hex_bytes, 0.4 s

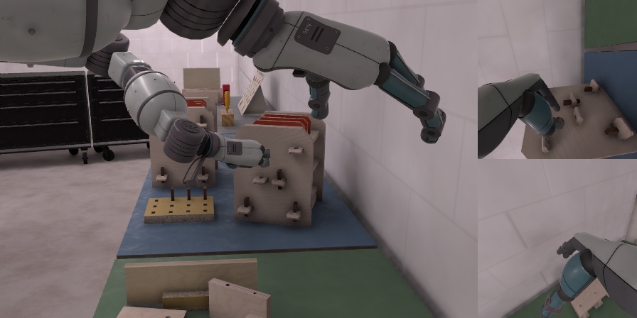R 158 106 583, 44 71 54, 77 0 -64, 119, tips 21 -14 152, 34 129 154, 9 130 155. L 42 369 1293, 30 45 84, -95 16 26, 6, tips 21 -39 152, 24 -78 155, 9 -54 91. Base. Camera 565, 0 26 96, 100 1 0

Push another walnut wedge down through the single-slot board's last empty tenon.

800800800800800800000800800800800800800800800800875CBB8BC6BF81C759EE48037F68088008008008008008007FD7FD7FD
